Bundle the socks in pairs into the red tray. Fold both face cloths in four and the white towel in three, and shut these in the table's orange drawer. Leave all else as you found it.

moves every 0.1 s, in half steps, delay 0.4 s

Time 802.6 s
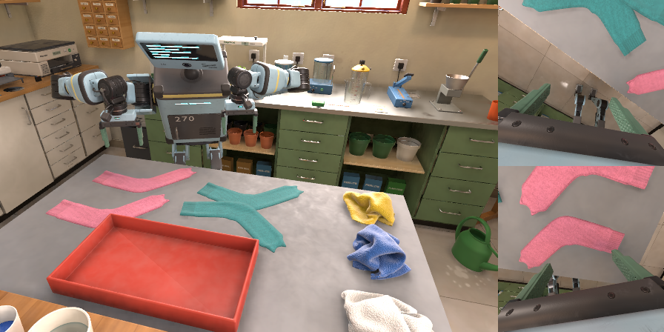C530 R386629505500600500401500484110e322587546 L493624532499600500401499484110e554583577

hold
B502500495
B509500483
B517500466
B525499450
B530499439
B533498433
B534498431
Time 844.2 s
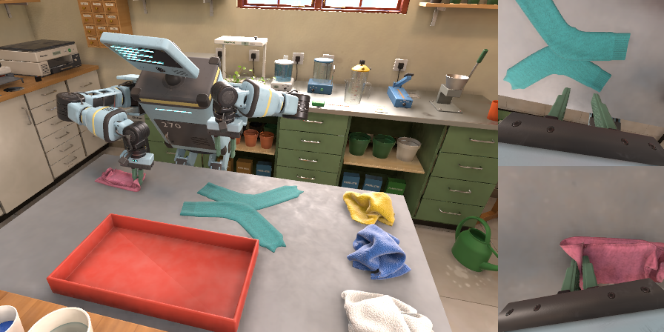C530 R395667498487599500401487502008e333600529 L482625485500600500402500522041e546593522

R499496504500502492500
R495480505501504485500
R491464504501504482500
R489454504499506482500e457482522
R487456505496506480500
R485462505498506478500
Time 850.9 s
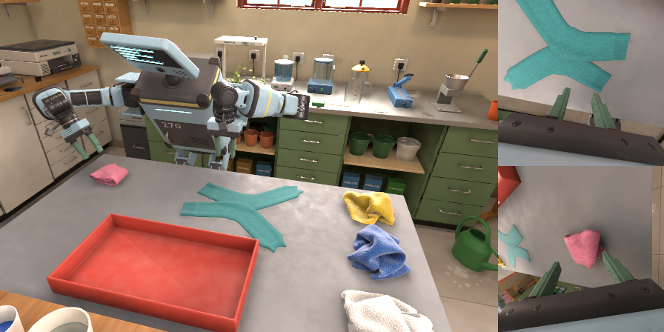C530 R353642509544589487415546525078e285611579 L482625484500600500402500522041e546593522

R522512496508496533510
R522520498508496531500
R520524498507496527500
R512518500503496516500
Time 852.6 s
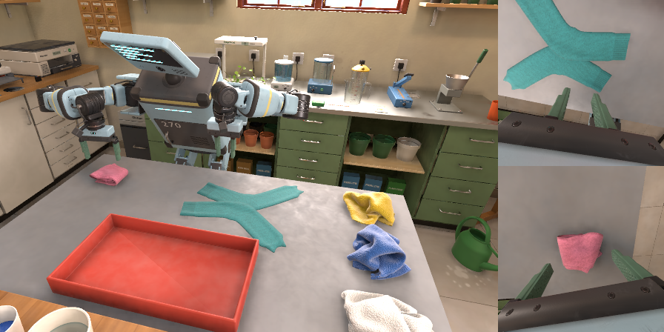C530 R363645506500600500400500505110e301601552 L482625484500600500402500522041e546593522

R500506502500462500500
R500506502500462500500
R502506502500462500500
R502506500500462502500
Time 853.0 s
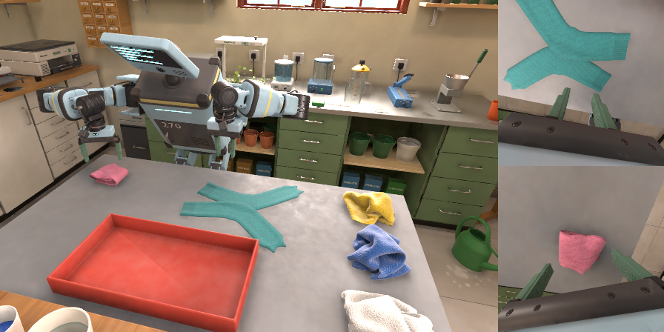C530 R363646507500600500402500479110e301602552 L482625484500600500402500522041e546593522

R502506500500460502500
R502506502500462500500e500500500
R502506502500464500500
R500506502500464500500
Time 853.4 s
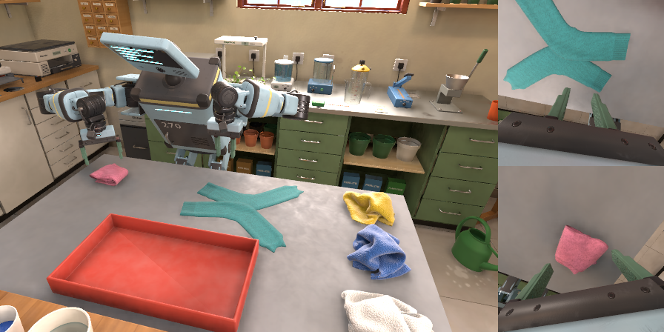C530 R363647507500600500412500453110e301603551 L482625484500600500402500522041e546593522

R502508502500464500500
R500510502500466500500
R502510502500468500500
R500508500500472500500
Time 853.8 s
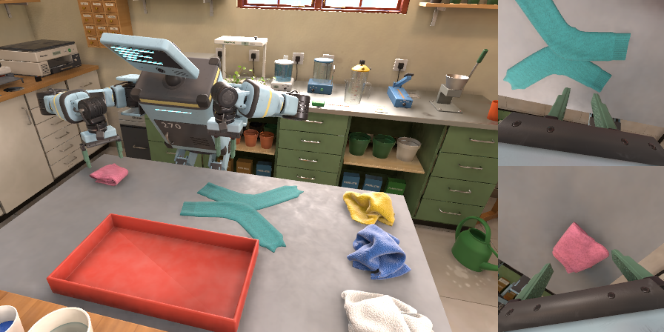C530 R364649507500600500429500430110e301604551 L482625484500600500402500522041e546593522

R502508500500474500500
R500510500500476500500
R502510502500478500500
R500510502500482500500e502496500
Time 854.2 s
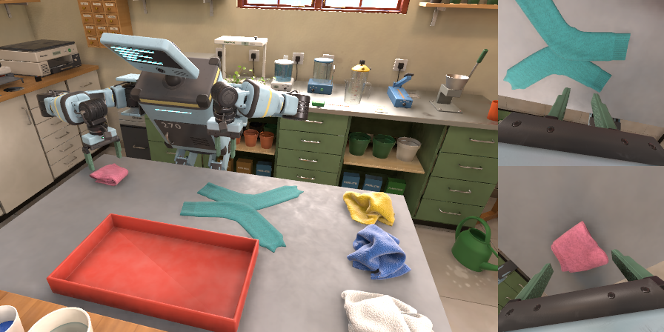C530 R364650507500600500449500414110e301606551 L482625484500600500402500522041e546593522

R500512502500486500500e502498500
R500512502500490500500
R500514502500492500500
R500518500500494500500
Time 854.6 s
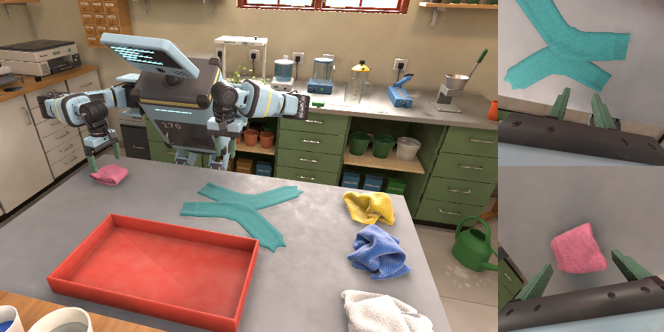C530 R364652508500600500466500406110e301608551 L482625484500600500402500522041e546593522

R500524500500496500500
R500530502
R500532502500498500500
R500534500
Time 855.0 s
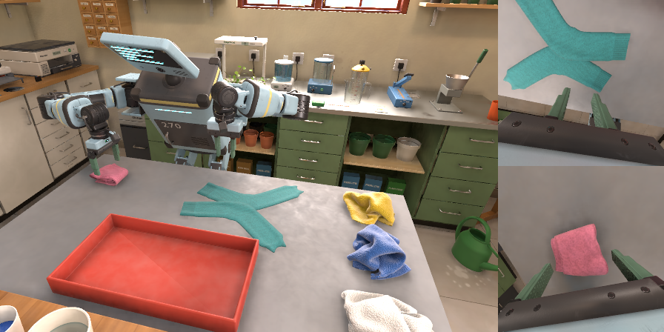C530 R364655508500600500474500403110e301608551 L482625484500600500402500522041e546593522

R500534500500498500500
R500530500
R500526502
hold
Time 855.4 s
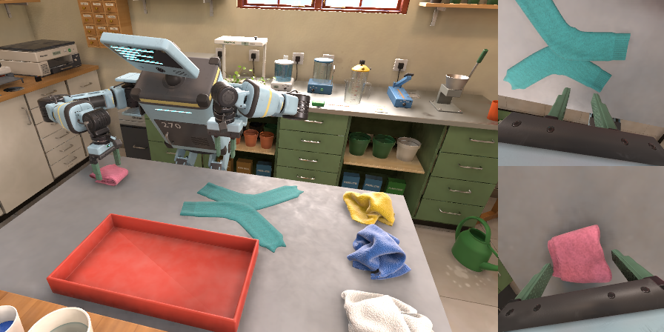C530 R364661508500600500476500403110e301611551 L482625484500600500402500522041e546593522

R500504500
hold
hold
hold
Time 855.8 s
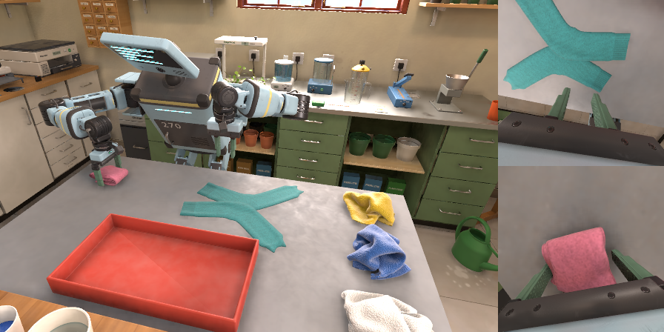C530 R364668508500600500477500403110e301615552 L482625484500600500402500522041e546593522

R500504500
R500508500
hold
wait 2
R500504500498498500492
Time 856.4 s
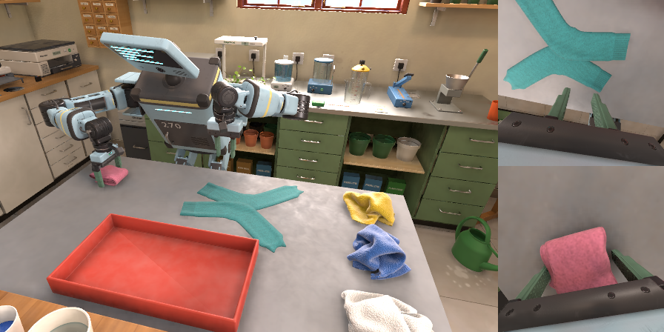C530 R364669508500600500477500403110e301615552 L482625484500600500402500522041e546593522

hold
R500504498498500500500
hold
R499504496498500500489
hold
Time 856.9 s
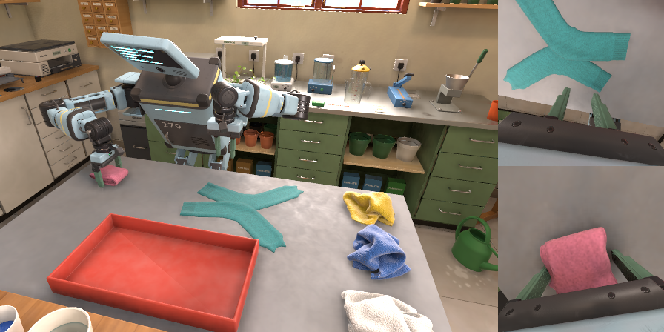C530 R364669509500600501478501403106e301615552 L482625484500600500402500522041e546593522

R500504498498500500497
hold
R500504498498500500490
hold
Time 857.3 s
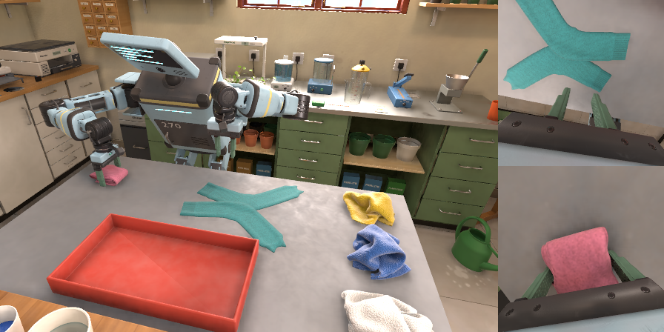C530 R364669509500600501478501402092e301615551 L482625484500600500402500522041e546593522

hold
hold
R500504498498500500490
R500504498498500500490
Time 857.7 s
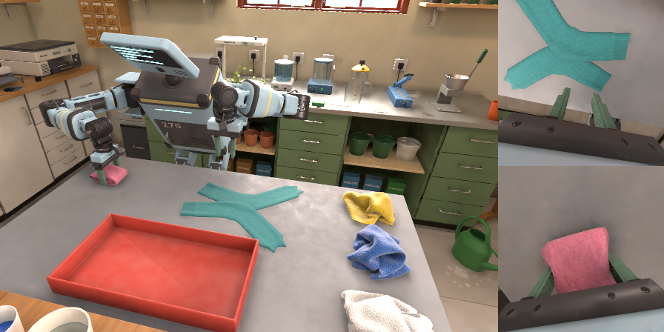C530 R364669509500600501478501402080e301615551 L482625484500600500402500522041e546593522

R500504498498500500496
hold
hold
R499504496
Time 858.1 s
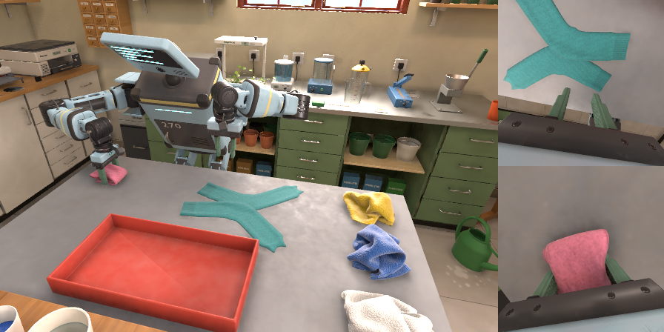C530 R364669509500600501478501402071e301615551 L482625484500600500402500522041e546593522

R499504496498500500490
R499504496498500500490
R500504498498500500495
hold
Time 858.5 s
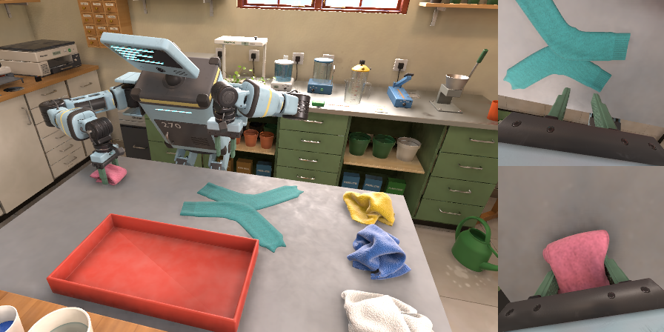C530 R364669509500600501478501402067e301615551 L482625484500600500402500522041e546593522

hold
hold
R499504496498500500490
R499504496498500500490
